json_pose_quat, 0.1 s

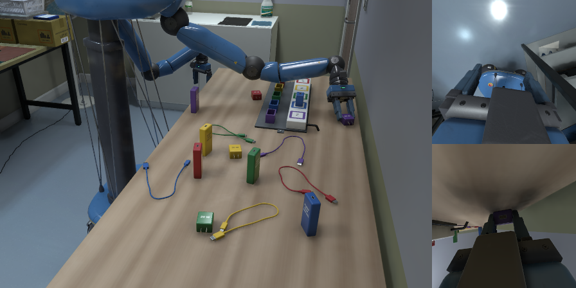R 324 -875 871, -50 -58 -64, 76 -65 0, 37. L 519 82 708, 0 0 -100, 0 -100 0, 94. Base. Camera -974 -1452 1478, 64 61 -48, 69 -72 0
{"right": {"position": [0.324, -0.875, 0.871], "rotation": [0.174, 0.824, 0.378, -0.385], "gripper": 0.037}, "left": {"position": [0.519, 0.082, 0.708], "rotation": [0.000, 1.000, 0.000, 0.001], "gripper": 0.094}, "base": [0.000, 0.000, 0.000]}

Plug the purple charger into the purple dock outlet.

{"right": {"position": [0.324, -0.875, 0.874], "gripper": 0.028}, "left": {"position": [0.519, 0.082, 0.710]}}
